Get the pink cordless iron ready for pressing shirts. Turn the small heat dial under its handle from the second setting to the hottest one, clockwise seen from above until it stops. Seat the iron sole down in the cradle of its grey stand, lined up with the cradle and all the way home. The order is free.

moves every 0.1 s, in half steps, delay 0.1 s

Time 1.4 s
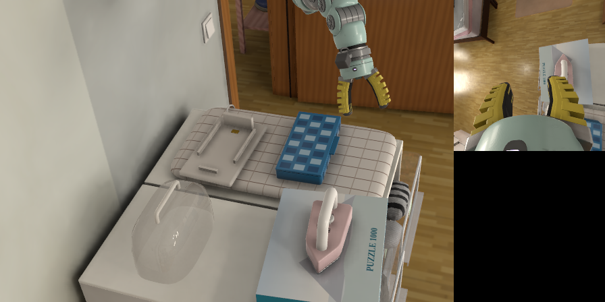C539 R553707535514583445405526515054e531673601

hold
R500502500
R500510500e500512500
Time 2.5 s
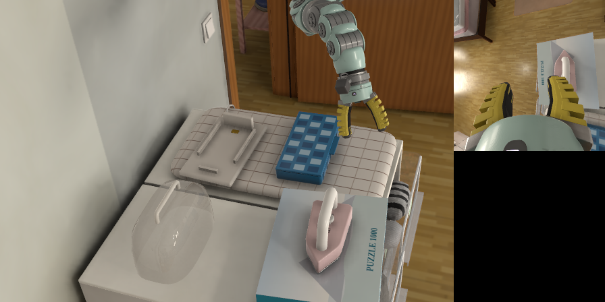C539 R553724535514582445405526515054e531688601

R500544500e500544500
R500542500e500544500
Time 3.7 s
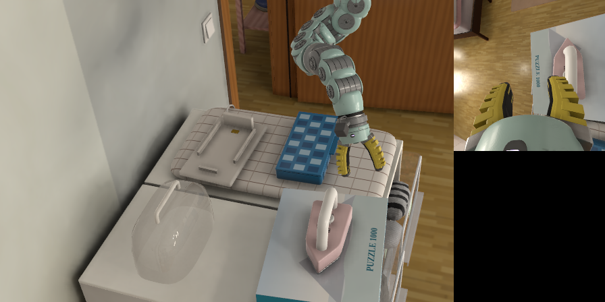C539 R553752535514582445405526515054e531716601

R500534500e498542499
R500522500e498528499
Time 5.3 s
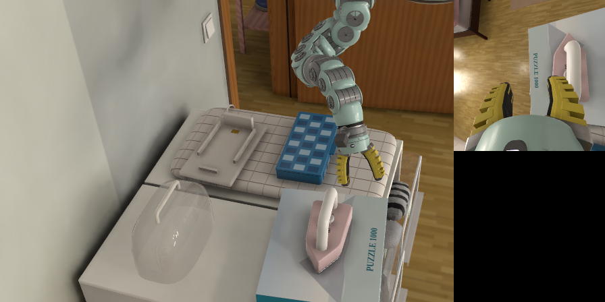C539 R552758535514583447404525514054e531724600

R466514497527488513500
R464514496530488512500
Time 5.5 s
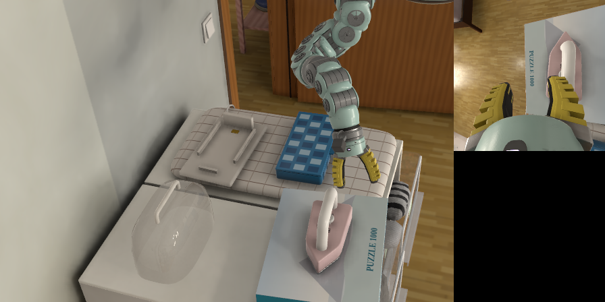C539 R549760534513587453403522513054e530723597

R463514495530488512500
R463516495532488513500
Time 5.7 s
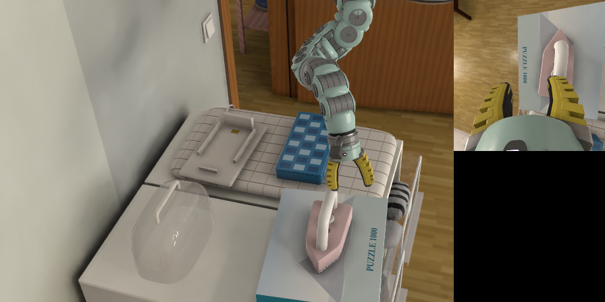C539 R546761534511592463402516510054e530721592

R462514497531488515500
R463514495531488515500
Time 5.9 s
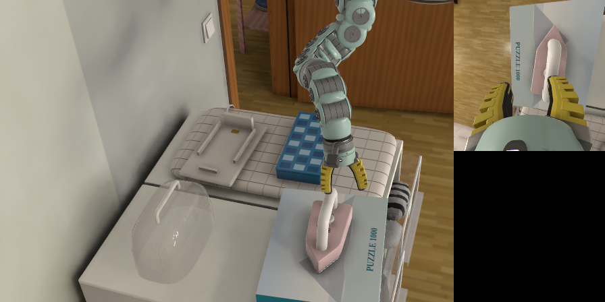C539 R542763534509596474401511508054e531719587

R462514497529488514500
R469512497526488512500
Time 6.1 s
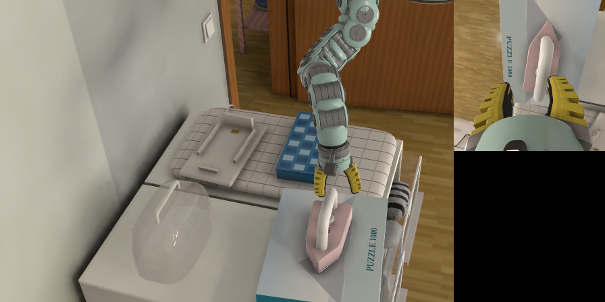C539 R538764533506599485400506504054e534717582

R473508497520492510500
R487504499513494506500
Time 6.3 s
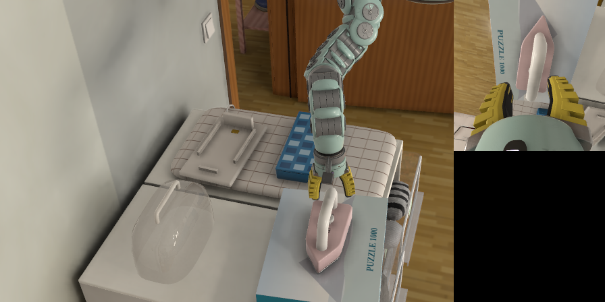C539 R535765533503600494400503501054e537715576

hold
R499500502501500503500
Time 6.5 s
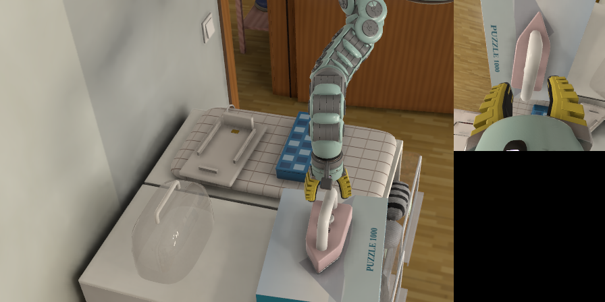C539 R533766533501600500400501498054e540714573

hold
hold
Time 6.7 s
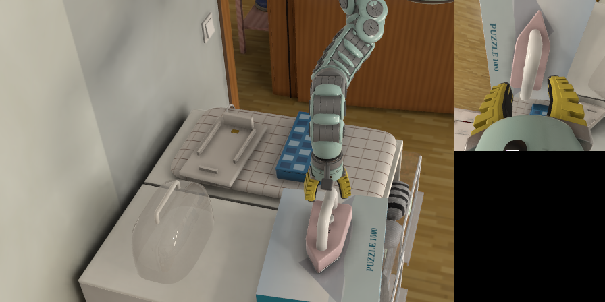C539 R533766533500600500400500498054e540714573

hold
R500518500
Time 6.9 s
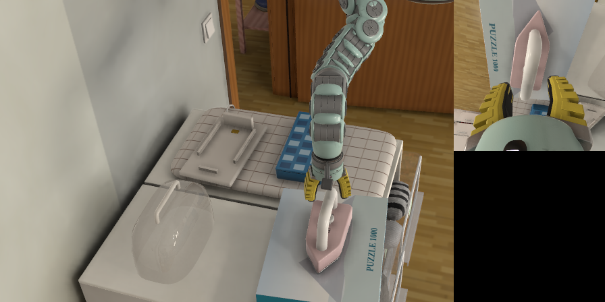C539 R533766533500600500400500498054e540714573

R500538500
R501558503e519520496
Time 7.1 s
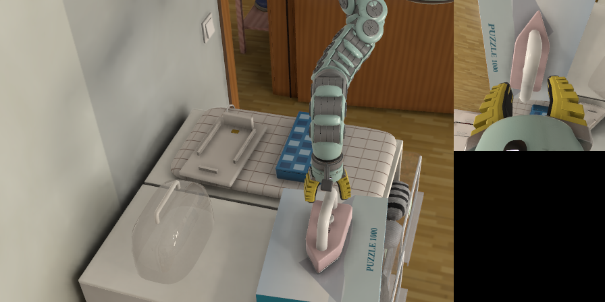C539 R533768533500600500400500498054e540714573

R500564500500500500480
R500562500
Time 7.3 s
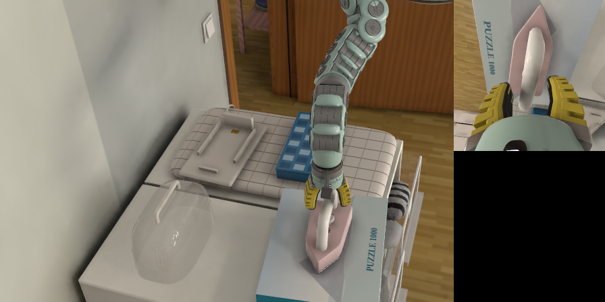C539 R533774533500600501400500498054e542716573

R499554497
R499544497497500501500
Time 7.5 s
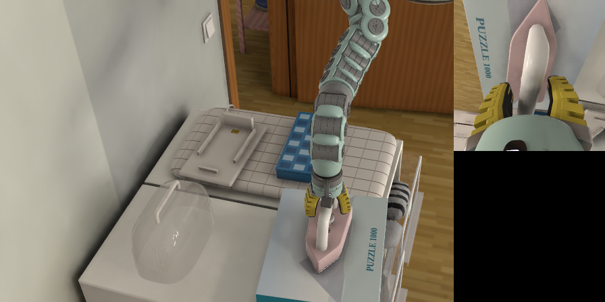C539 R533780533500600501400500498054e544718571

R500534500
R498516499
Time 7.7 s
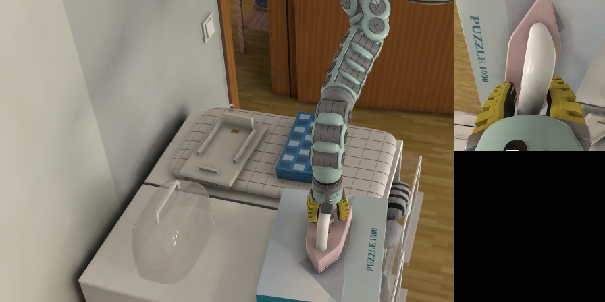C539 R533785533501600501400501498041e546720570

hold
hold
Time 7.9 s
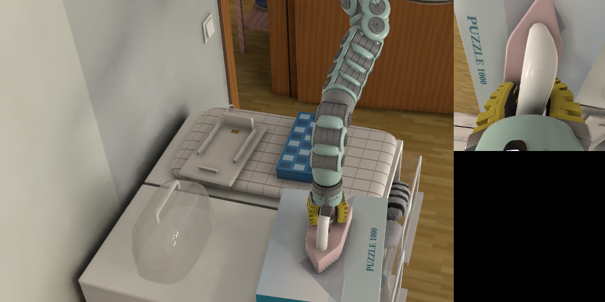C539 R533786533500600500400500498036e546721570

R500502500500500500482
hold
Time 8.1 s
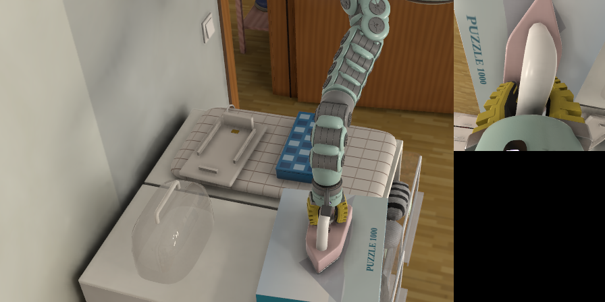C539 R533786533500600500400500498036e546721570

hold
hold
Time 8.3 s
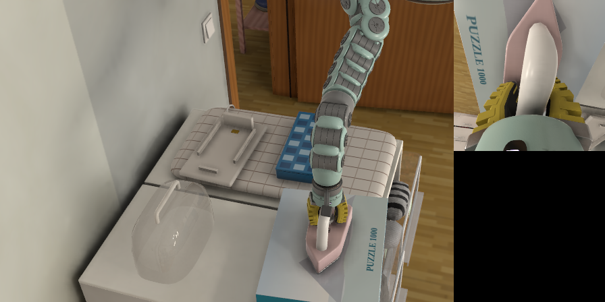C539 R533786533500600500400500498036e546721570

hold
hold
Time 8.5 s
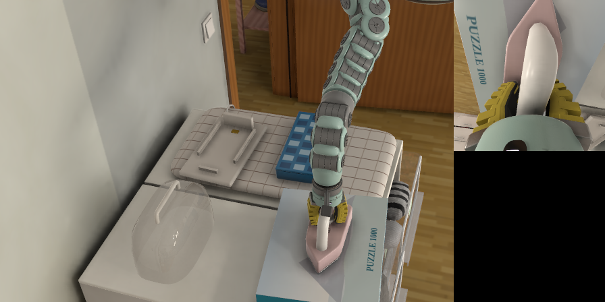C539 R533786533500600500400500498029e546721570

hold
hold
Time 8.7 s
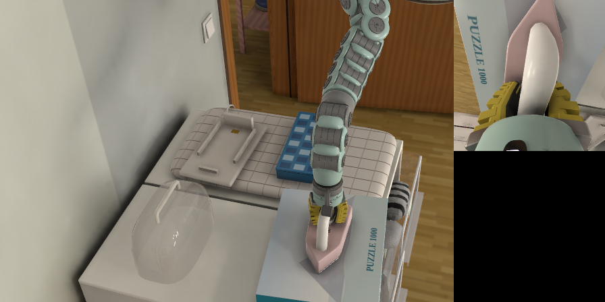C539 R533786533500600500400500498026e546721570

hold
hold
R497500501500536500500
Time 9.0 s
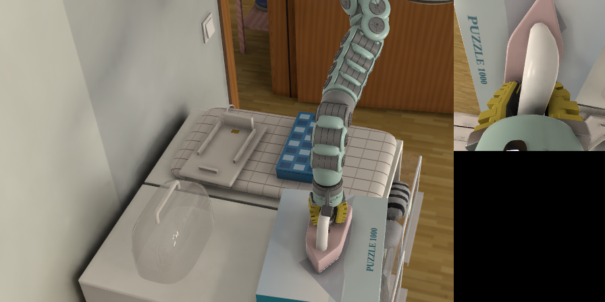C539 R533786533500600500400500498025e546721570

R497500501500570500500
R497500501500590500500e516480486
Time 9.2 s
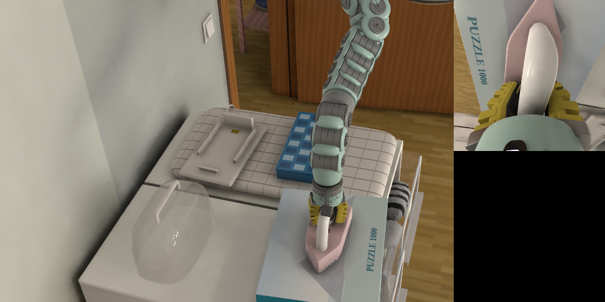C539 R533786533501600500400501506025e547720569

R497500501499586502500e510490492
R497500501502560501500
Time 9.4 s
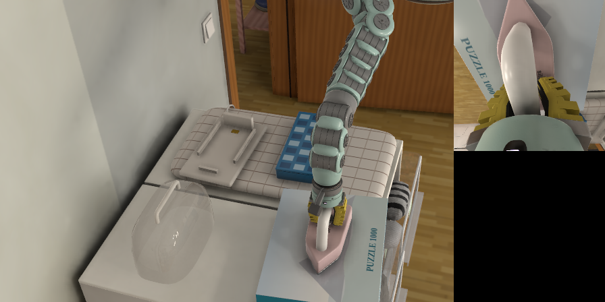C539 R533786533501600500407501536025e549718568

R497500501502528501510
R497500501500508500509
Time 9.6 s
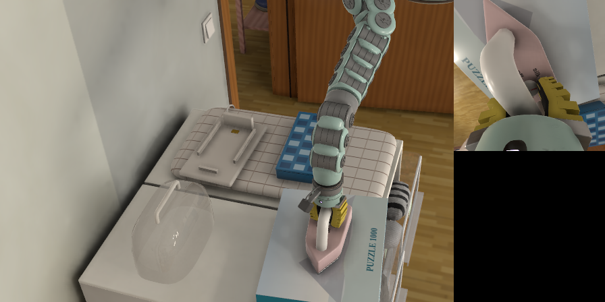C539 R533786533500600500418500557025e549717567

hold
R497502501
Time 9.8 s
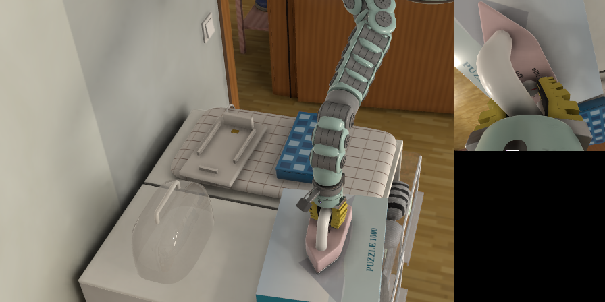C539 R533786533500600500420500560025e550717567

hold
hold
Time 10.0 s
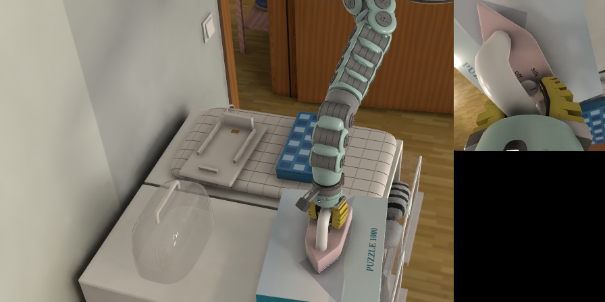C539 R533786533500600500420500560034e550717567

R500502500500494500500
R500502500500462500500e492514509
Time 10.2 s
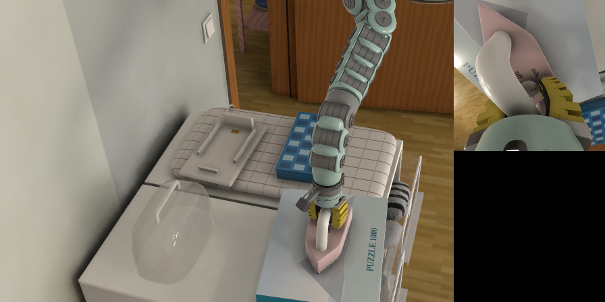C539 R533786533500600500420500560033e549717567

R502502501500426500500e484524518
R502500501502410501500
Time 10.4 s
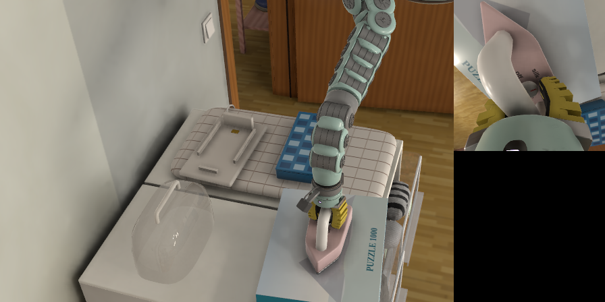C539 R533786533500600500415500553033e549718568

R502498501502414501500
R500500500500444500500
